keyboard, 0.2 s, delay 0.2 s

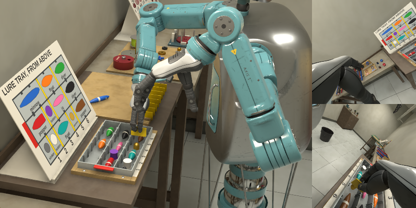R -12 827 1464, -2 100 -9, -22 -9 -97, 0, tips 15 41 124, 21 53 125, 4 54 125. L 50 511 1007, 0 100 0, 100 0 -1, 96, tips 15 12 123, 21 -106 124, 4 -106 125. Base. Camera 900, 2 45 89, 100 -5 0

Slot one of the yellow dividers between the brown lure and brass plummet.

R> d1
